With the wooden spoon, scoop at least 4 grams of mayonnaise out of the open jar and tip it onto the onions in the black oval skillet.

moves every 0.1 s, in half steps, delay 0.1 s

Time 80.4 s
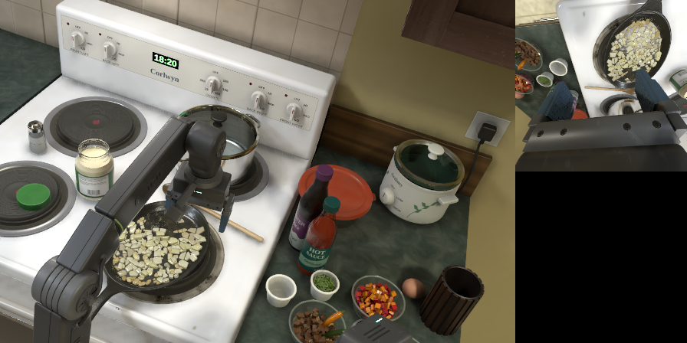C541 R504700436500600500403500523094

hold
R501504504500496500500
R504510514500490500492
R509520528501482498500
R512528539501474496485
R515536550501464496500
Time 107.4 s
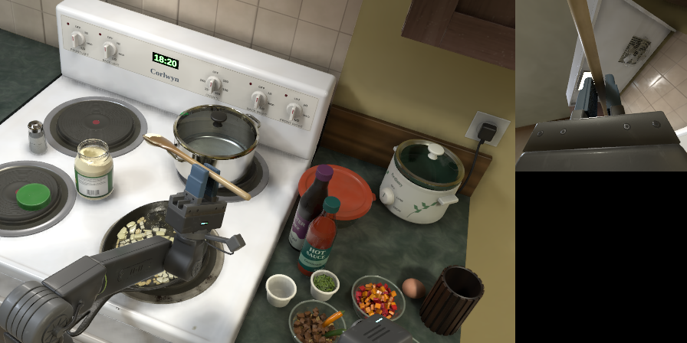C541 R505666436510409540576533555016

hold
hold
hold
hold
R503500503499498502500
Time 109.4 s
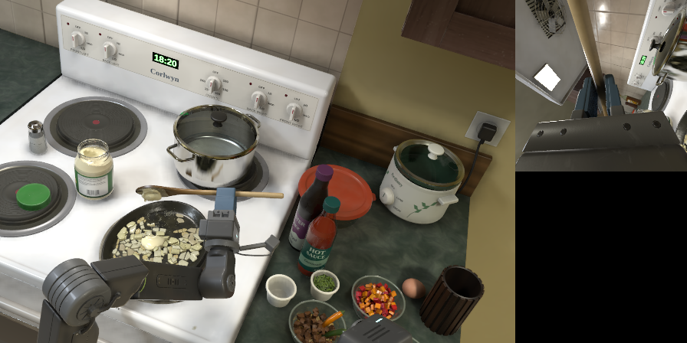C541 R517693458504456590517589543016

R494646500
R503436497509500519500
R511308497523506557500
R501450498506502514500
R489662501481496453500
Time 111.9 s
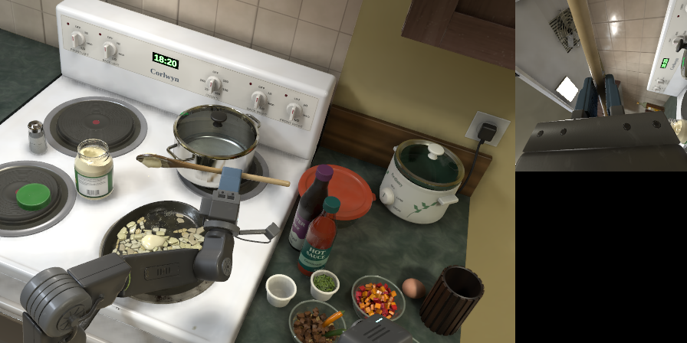C541 R518686458509453588508588546016

hold
hold
hold
hold
hold
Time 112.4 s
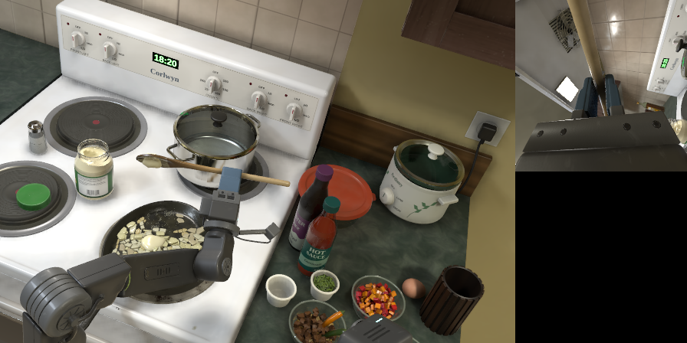C541 R518686458509453588508588546016

hold
hold
hold
hold
hold
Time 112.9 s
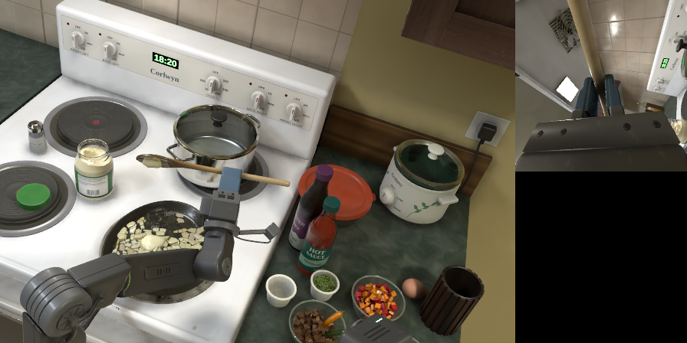C541 R518686458509453588508588546016

R499510498493506502500
R500522494484512504500
R497536489474518505500
R495548488465524506500
R494552492460526507500
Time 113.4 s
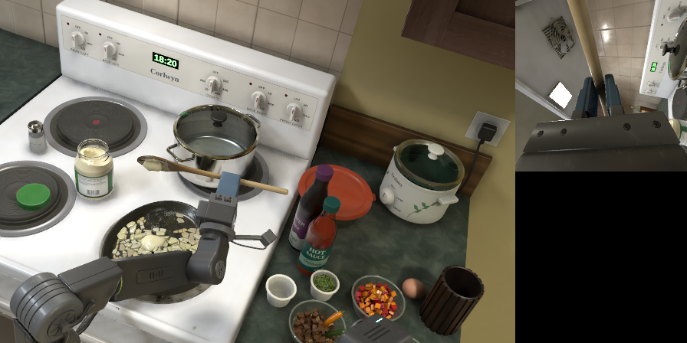C541 R518692456519467592510594532016

R495552496457524506500
R495552503455520505500
R495552509452518507500
R496552513450514508500
R497550518450512508500
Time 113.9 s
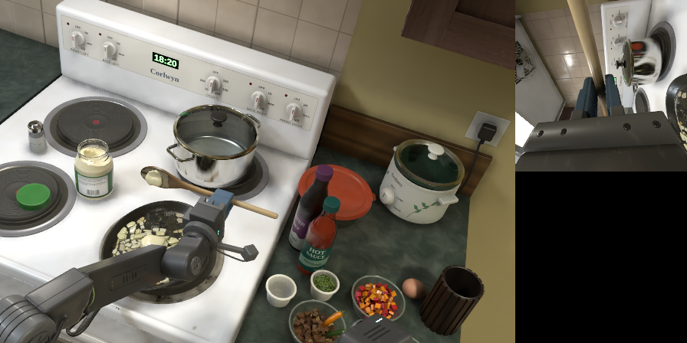C541 R517706457539507592507599489016

R500550523449510510500
R501550525449508510500
R502552528447506511500
R501552532449504512500
R503554534448502514500
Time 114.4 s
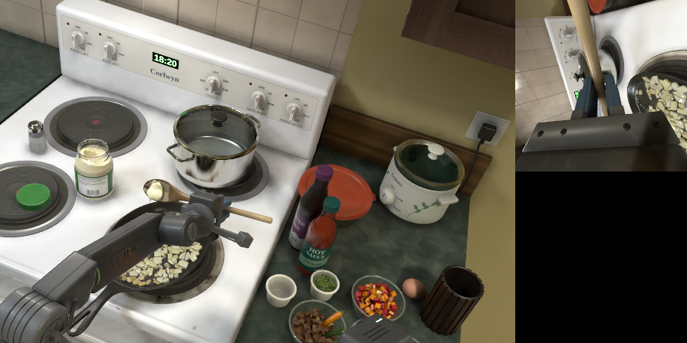C541 R517719464542552575496583445016

R504556535448502514500
R504558535449500516500
R507558533451500519500
R506562529451498519500
R505564524451498519500
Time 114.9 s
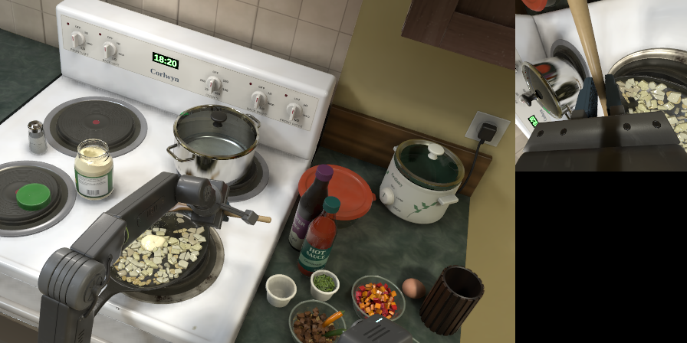C541 R518734473532585542486548413016

R505564518455498520500
R507560512461498520500
R506550508470498516500
R503538505480500511500
R499526502488500505500
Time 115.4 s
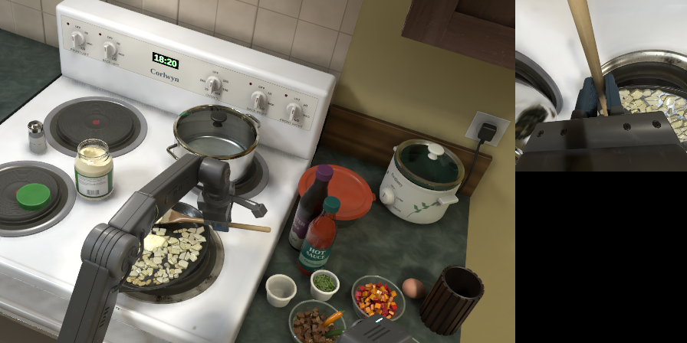C541 R519750477516598509483512402016

R500518500495500503500
R500512500498500501500
R500508500
R500504500
hold
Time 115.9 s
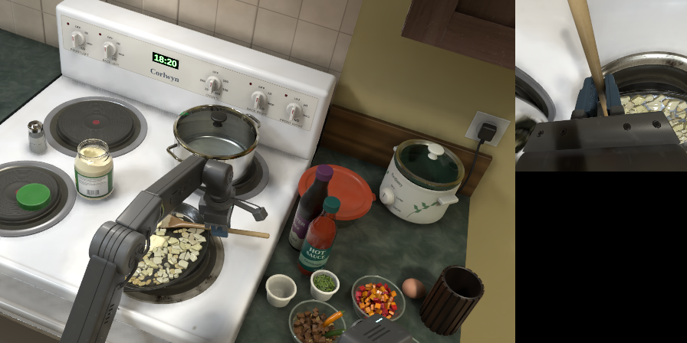C541 R519753477514599505483507402016

hold
R500504500498500499521
hold
hold
hold
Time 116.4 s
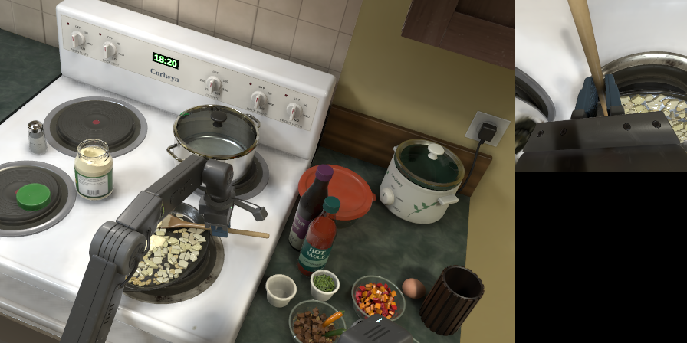C541 R519753477514599504483507402016

hold
hold
hold
hold
hold
